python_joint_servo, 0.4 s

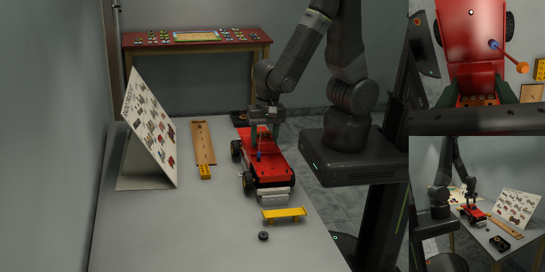R joints -18 24 125 0 31 108, 336 22 132, 0 0 -100, 100 1 0, 55. Torso joints 446. Base. Camera 673 1165 776, -11 -88 -47, -99 13 0
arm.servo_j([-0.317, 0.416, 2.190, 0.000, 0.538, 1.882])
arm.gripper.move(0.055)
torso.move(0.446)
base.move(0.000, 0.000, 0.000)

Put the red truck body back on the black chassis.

arm.servo_j([-0.317, 0.447, 2.197, 0.001, 0.499, 1.881])
arm.gripper.move(0.043)
